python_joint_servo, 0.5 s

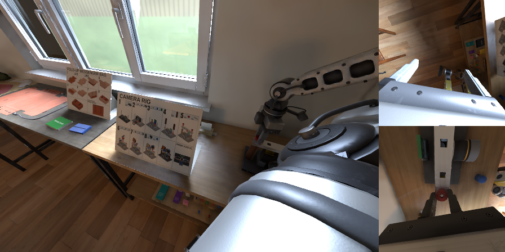R joints 32 126 -69 121 -76 50 137, 194 -508 160, 0 0 -100, -64 77 0, 27. L joints 137 64 -118 116 -73 89 48, 392 282 337, 15 0 -99, 0 -100 0, 110. Torso joints 417. Base. Head -40 41. Camera 104 -53 538, 58 -48 -66, -64 -76 0
right.servo_j([0.561, 2.195, -1.202, 2.115, -1.325, 0.878, 2.387])
right.gripper.move(0.027)
left.servo_j([2.387, 1.122, -2.063, 2.029, -1.269, 1.558, 0.834])
left.gripper.move(0.110)
torso.move(0.417)
base.move(0.000, 0.000, 0.000)
head.move(-0.700, 0.720)

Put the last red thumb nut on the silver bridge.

right.servo_j([0.532, 2.197, -1.194, 2.110, -1.315, 0.856, 2.668])
right.gripper.move(0.024)
left.servo_j([2.388, 1.119, -2.062, 2.028, -1.268, 1.558, 0.836])
